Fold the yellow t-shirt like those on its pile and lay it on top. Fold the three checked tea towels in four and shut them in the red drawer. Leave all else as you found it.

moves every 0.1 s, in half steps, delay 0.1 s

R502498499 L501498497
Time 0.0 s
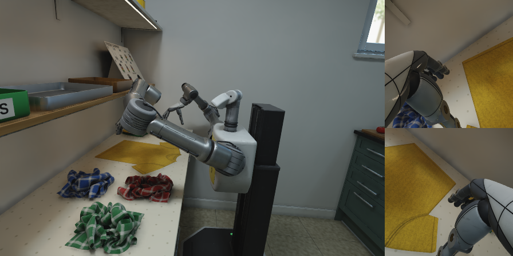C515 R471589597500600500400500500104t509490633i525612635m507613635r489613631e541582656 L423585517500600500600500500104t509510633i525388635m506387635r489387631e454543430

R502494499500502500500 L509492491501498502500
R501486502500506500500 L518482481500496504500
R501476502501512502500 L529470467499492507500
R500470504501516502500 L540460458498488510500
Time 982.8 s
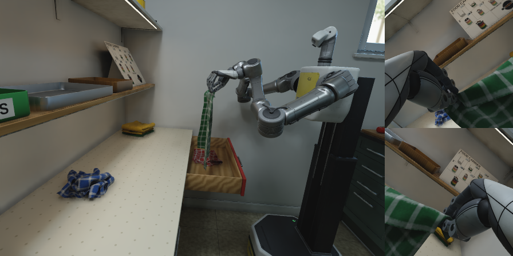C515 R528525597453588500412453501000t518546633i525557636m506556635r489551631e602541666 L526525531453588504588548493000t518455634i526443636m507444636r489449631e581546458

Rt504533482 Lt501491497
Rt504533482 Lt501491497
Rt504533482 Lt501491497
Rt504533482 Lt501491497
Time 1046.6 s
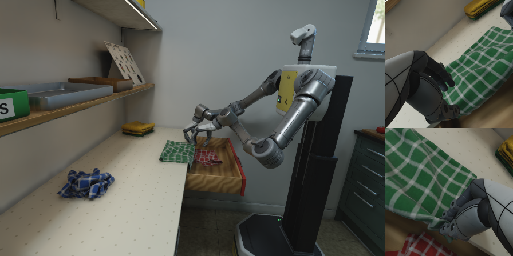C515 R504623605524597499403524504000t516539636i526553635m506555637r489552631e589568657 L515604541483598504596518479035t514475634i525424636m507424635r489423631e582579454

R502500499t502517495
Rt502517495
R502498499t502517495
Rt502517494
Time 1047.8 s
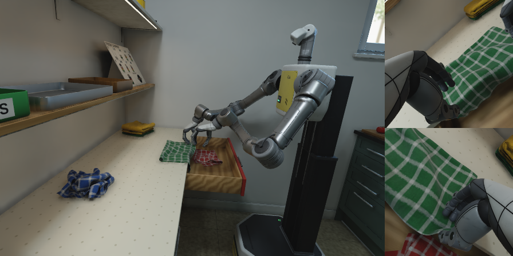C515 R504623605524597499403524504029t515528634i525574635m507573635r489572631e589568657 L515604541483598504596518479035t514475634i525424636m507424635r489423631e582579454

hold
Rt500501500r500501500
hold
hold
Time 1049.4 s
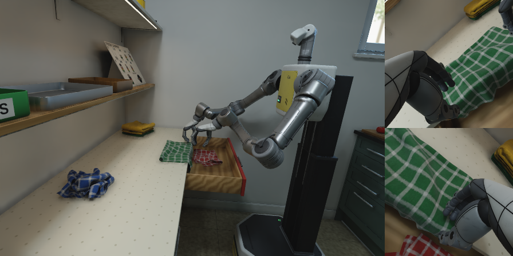C515 R503619605521598500402521503030t515528634i525574635m507573635r489574631e589568658 L515604541483598504596518479035t514475634i525424636m507424635r489423631e582579454

R504460498500492509500
R505460502500488513500
R507460506499486516500
R510462508499484516500 L502498499
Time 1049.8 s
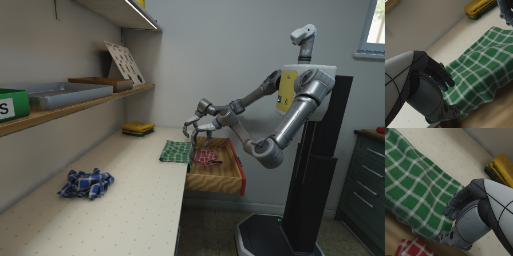C515 R503611606512599500401512496030t515528634i525574635m507573635r489575631e591566662 L515604541483598504596518479035t514475634i525424636m507424635r489423631e582579454

R511462510499484516500
R510468513498484514500
R510474513497486512500e520482530
R509478509498490510500
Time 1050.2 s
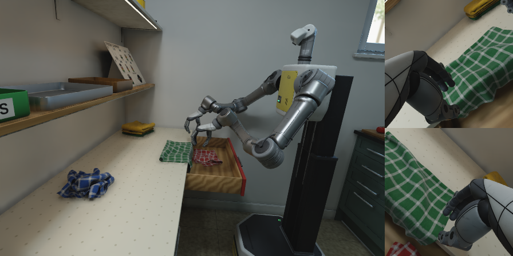C515 R505604608501600500401501484030t515528634i525574635m507573635r489575631e596563668 L515604541483598504596518479035t514475634i525424636m507424635r489423631e582579454

R508484507499494507500
R505492502500496504500
R502496499
hold
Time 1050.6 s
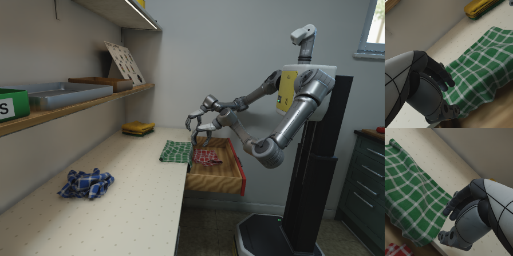C515 R505601609496600499402496479030t515528634i525574635m507573635r489575631e600561673 L515604542483598504596518479035t514475634i525424636m507424635r489423631e582579454

R502498499
hold
hold
R496498495500502500500t500502500i500497500m500497500r500497500 L492498497t500497500i500504500m500503500r500503500
R489500490t501506500i500494500m500493500r500493500 L479500497501498497500t501494500i500508500m500507500r500507500
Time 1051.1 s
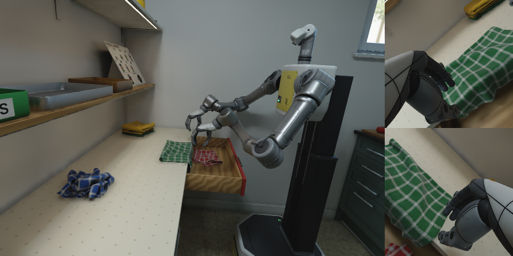C515 R505601610496600499402496480030t515528634i525574635m507573635r489575631e600561673 L515604542483598504596518479035t514475634i525424636m507424635r489423631e582579454

R483502486500504500500t501509500i500491500m500495500 L467500495500496496500t501491500i500511499m500509500r500509500
R479504483500506500500t500503500i500495500m500495500r500495500 L461502496498496496500t502490500i500506499m500505500
R475506483500506500500t500503500i500495500m500496500r500496500 L456504496498496496500t500497500i500505500m500505500r500505500
R472508482500506500500t500499500i500499500m499500500 L454504497500496496500t500498500m500504500r500504500e473484512
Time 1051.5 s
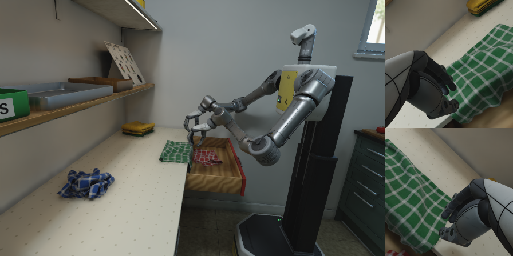C515 R501602607497600499401497483015t516535634i525566635m507567635r489567631e596562669 L507605541486599503597514481015t516465634i525434635m507433635r489432631e579577456

R472510482500506500500t500504499i500497499m500500499r500498500 L454506497501496497500i499500500m500501500e473484512
R472512482501506502500t500500501i500499500m500499500 L454508497499496498500t501492498i499503498m500502499
R471514485501506502500i500501500m501500500 L457510498498496496500t500499500i500501500m500501500
R472516486500506500500t500502499i500499500m500499500 L459510497500494496500t500498500i500501500
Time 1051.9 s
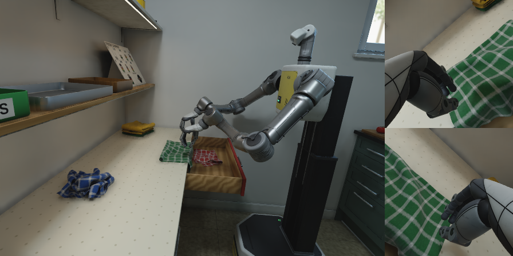C515 R494605603497600499401497488012t516536634i525564635m506565635r489565631e591565663 L497607540489599502598511484008t517461633i524437634m507436635r489436631e574574459

R473516488500506500500t500502500i500500501m500499500 L462512498500494496500t500493498i499504499m499502499
R473516488501506502500t500504499i500499500m500499500 L462512498499496498500t500501500i500499500m499500500
R472518491501506502500t500507499i500498499m500499500 L462514500499496498500t500499500i500500501m500501500
R470520492501506502500t500499500i500500499 L464516499499496498500t500496499i500502500m500502500
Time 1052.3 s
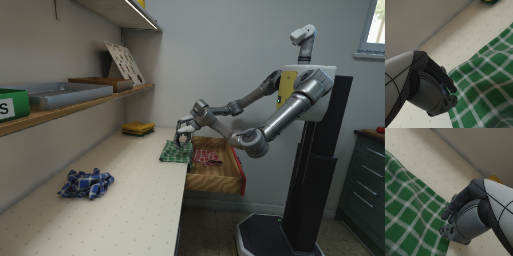C515 R487609601497600499400497492009t517538634i525563635m507564635r489564631e587567657 L488610540492600501599508488005t517459633i524438634m506437635r489436631e570572464

R472522491501506502500i500501500 L467518500501496497500t500491497i499506498m500503499
R473524493500506500500t499496501 L469522499501496497500t499504501i500498500m500499500
R471528494500506500500 L469528499499498498500m500497501e485490525
R472530495501506502500 L470530501499498498500e486490526
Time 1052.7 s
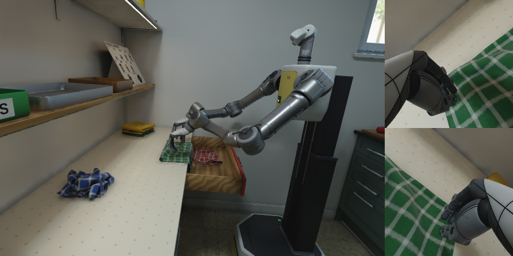C515 R481615600497600500400497497010t516537634i525564635m507564635r489564631e583568650 L480615540495600501599505491003t517458633i524439634m506438634r489436631e567570469

R474530496501504502500 L474530501e490494526
R479528497501504502500 L480528500500498500500e494498525
R484520499 L487520500500498500500e494498520
R490512498501502502500 L491514500e496498515
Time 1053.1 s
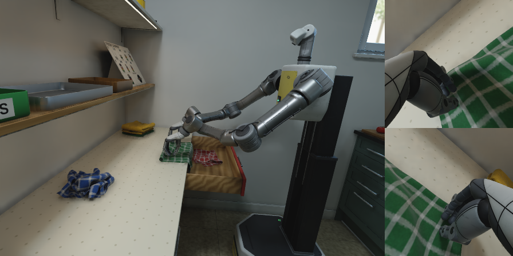C515 R475622599497600500400497500010t516537634i525564635m507564635r489564631e579569644 L475622541497600500600503492010t516462634i524437635m506436635r489436631e564569474

R496504500
L502500499
hold
hold
hold
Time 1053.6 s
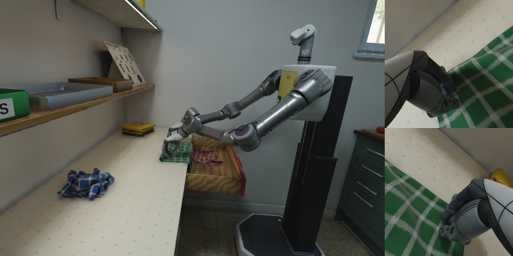C515 R474623599497600500400497500010t516537634i525564635m507564635r489564631e579569642 L474623541497600500600503492010t516462634i524437635m506436635r489436631e564569475

R502500499 L502500499
R502502499 L502502499
R503502497 L502502499
R503502497 L502502499
R502502499 L502504499
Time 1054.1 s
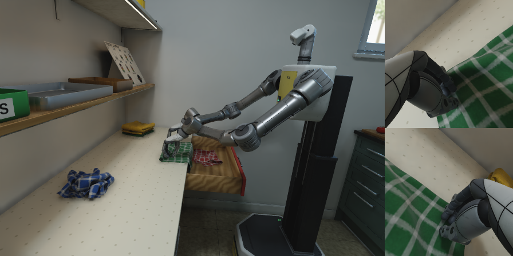C515 R474624599497600500400497500010t516537634i525564635m507564635r489564631e579570642 L474624541497600500600503492010t516462634i524437635m506436635r489436631e564569475

R502502499 L504504498
R502502499 L504502498
R502502499 L502502499
R502502499 L502502499
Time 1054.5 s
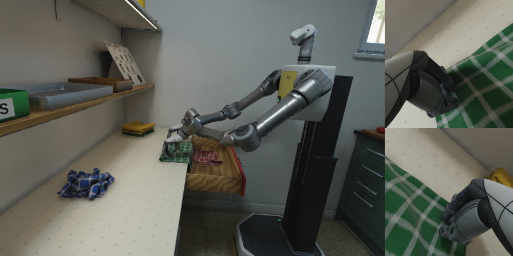C515 R473625599497600500400497500010t516537634i525564635m507564635r489564631e579570642 L474625541497600500600503492010t516462634i524437635m506436635r489436631e565570476

R502504499 L502502499
R497504499 L499504498
R495502498 L496502500
R489502501t500501500 L491504500t500500501
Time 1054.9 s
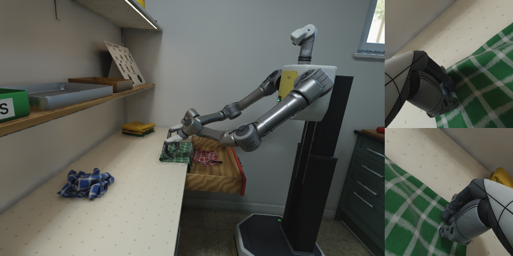C515 R473625599497600500400497500011t516536635i525564635m507564635r489564631e579570641 L474625541497600500600503492010t516463634i524437635m506436635r489436631e564569476

R485502500 L488504499
R483504501t501503499 L488504499
R483504501t501504499 L488504497t501495499
R483504501t501505499 L486504498t501493499
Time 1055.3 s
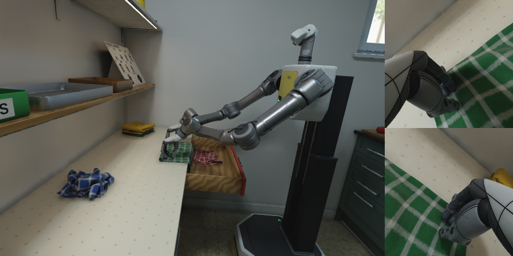C515 R471625599497600500400497500013t516535635i525564635m507564635r489564631e576569639 L472625541497600500600503492015t515467636i524437635m506436635r489436631e563568478

R483502501 L486504498t501493498
R483504501t501505499 L488502499t501493498
R483504501 L488502499t501493498
R485502500 L488500499
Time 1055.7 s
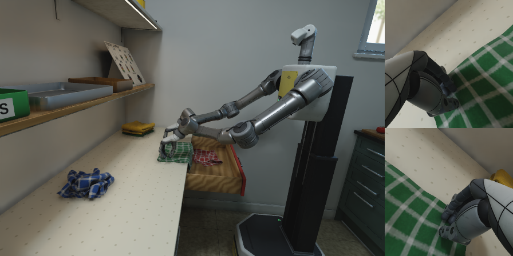C515 R467625599497600500400497500011t516536635i525564635m507564635r489564631e574567637 L469625541497600500600503492010t516463634i524437635m506436635r489436631e562567479

R486502502t501505499 L488500499
R488502503 L491502500
R492502501 L493502499
R496502500 Lt500498500
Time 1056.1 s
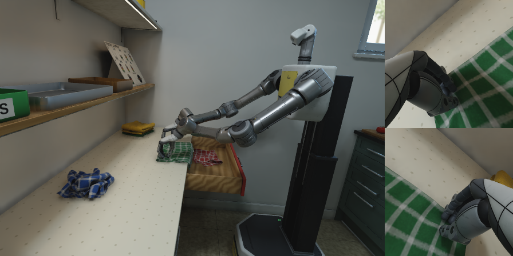C515 R463625599497600500400497500009t517538634i525564635m507564635r489564631e571566635 L466625541497600500600503492009t517461634i524437635m506436635r489436631e561566481

Rt500502499
Lt500499500
hold
Rt500501500
